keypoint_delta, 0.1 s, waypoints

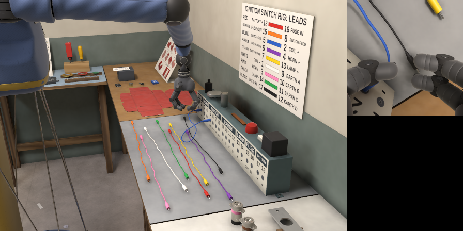R 45 672 1747, 3 100 2, -87 1 49, 18, tips 0 -21 159, 15 20 160, -15 20 160. Base. Camera 737, -1 37 93, 100 2 0

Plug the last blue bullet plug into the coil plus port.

R501522508494500517494500475t500499500i500500500m500500500 B500501500
